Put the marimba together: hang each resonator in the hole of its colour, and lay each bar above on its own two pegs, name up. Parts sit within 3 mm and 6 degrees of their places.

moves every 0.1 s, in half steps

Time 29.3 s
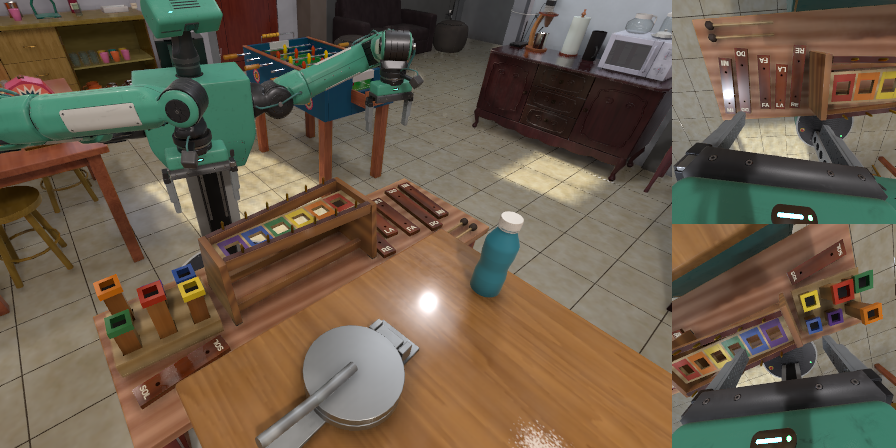C538 R434616408500600500409499459110e341573410 L540612502500600500409500458110e537578592

R497498502 L497498502
B499504506
B497514521
B495526538
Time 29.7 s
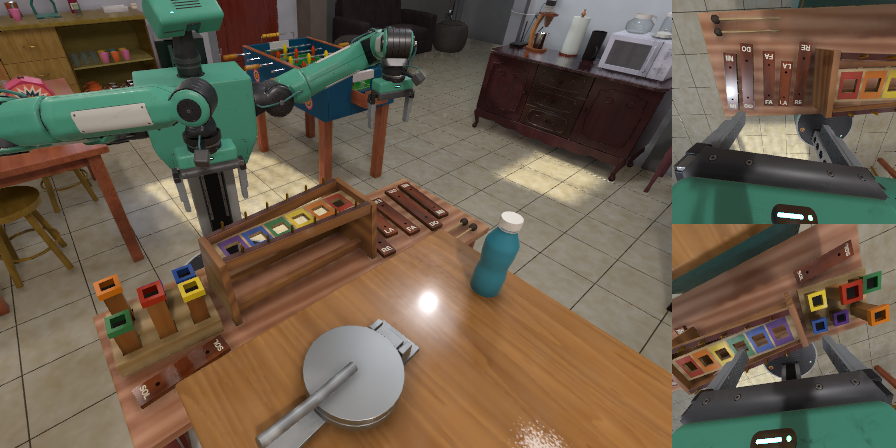C538 R438616410500600500410500457110e347573410 L541611506500600501410501456110e537578598

L508502509 B494532548
B494531546
B495523533
B498510515
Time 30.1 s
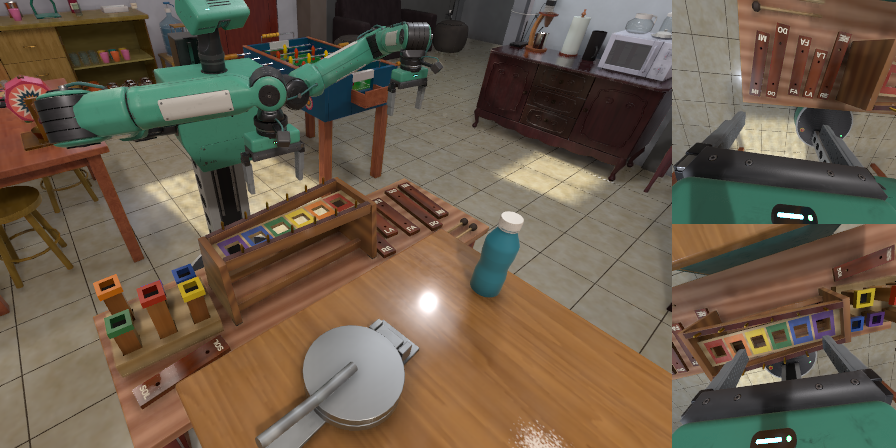C538 R468616428499600499416498445110e374573414 L558613537499600499417499445110e540578624

R484500488
hold
hold
hold
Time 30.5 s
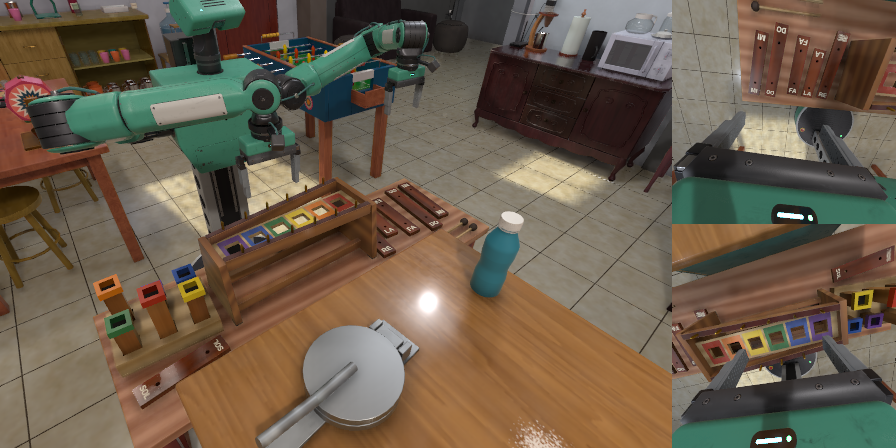C538 R466616426500600500416500446110e375573414 L556612535500600500417500445110e539577625

hold
hold
hold
hold
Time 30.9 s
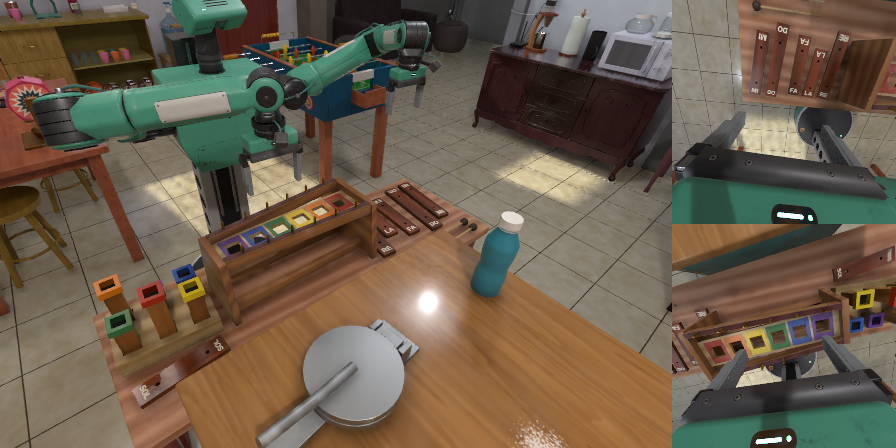C538 R466616427500600500416499445110e375573414 L556612536500600500417500445110e539578625

hold
R496500500500500500460
R484504493500500500460
R468512481500500500460
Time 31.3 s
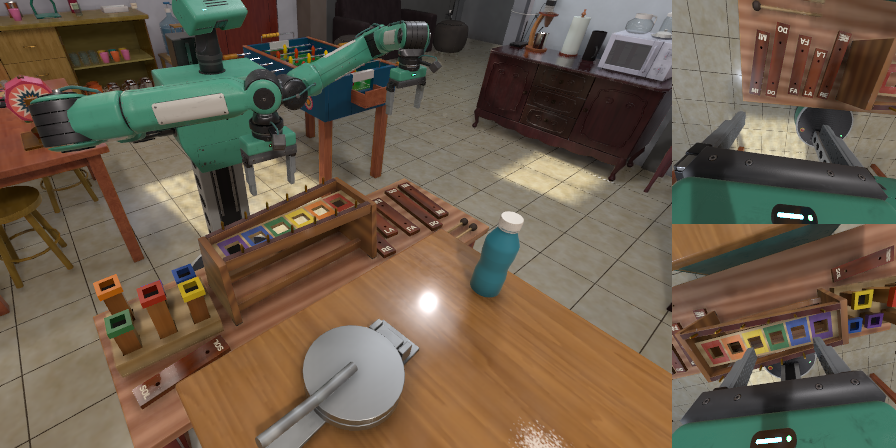C538 R465617425499600500416499446074e374573413 L557612536500600500417500445110e539578625

R448522466500500500479
R431530452
R421536447
R418538446
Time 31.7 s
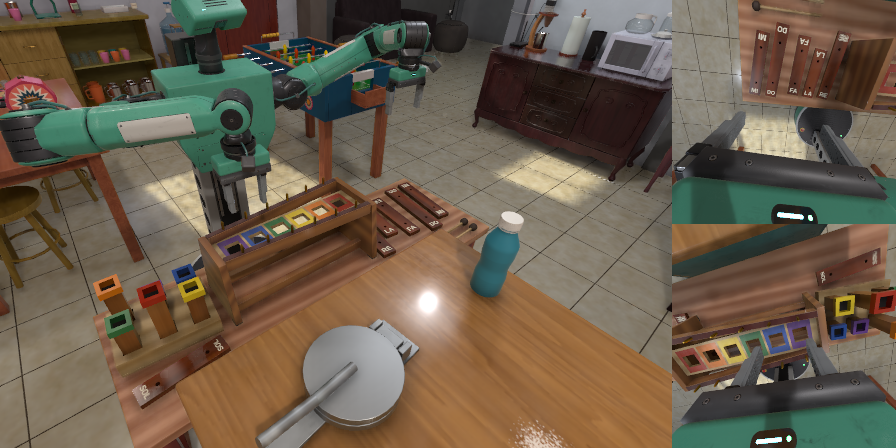C538 R452623417499600500416499445063e360579410 L557612536500600500417500445110e539578625

R417538444
R417538444499502498500
R417538444
R415536445
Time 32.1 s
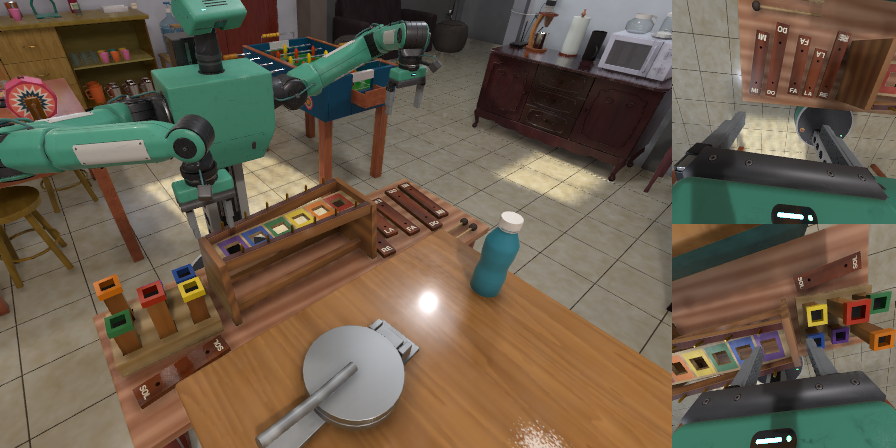C538 R432633403500600499416500446063e342587408 L557612536500600500417500445110e539578625

R415538445
R417538444
R419540443
R420540445
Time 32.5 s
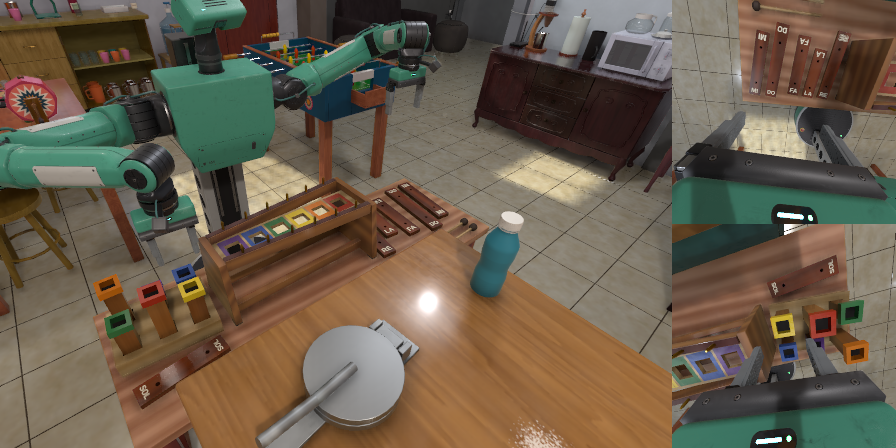C538 R415641391500600500416500446063e326594410 L557612536500600500417500445110e539578625

R422542448
R429540453
R448534466
R466526478
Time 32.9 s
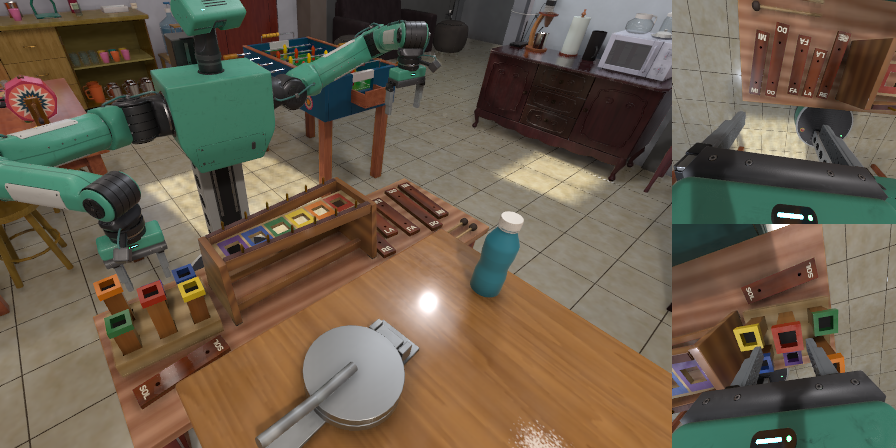C538 R402649382500600500416500446063e315600414 L556612536500600500417500445110e539578625

R484518488
R494510497
hold
hold
hold
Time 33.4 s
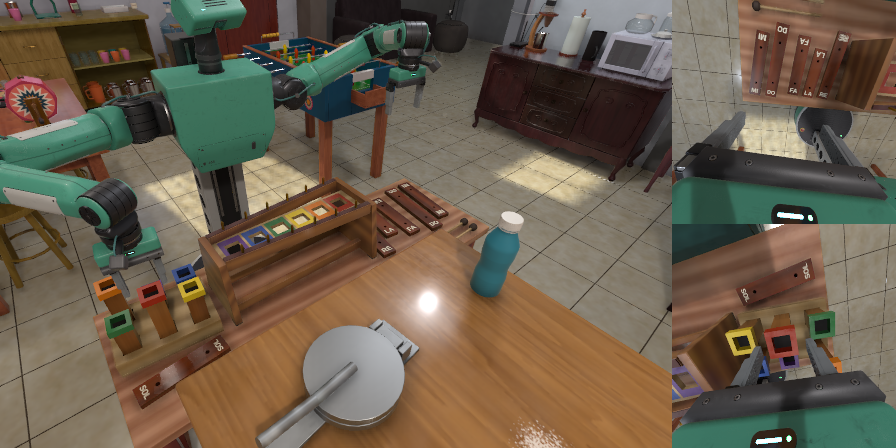C538 R400652381500600500416500446063e313601414 L556612536500600500417500445110e539578625

R499506503
R501520506
R501532506
R500536504
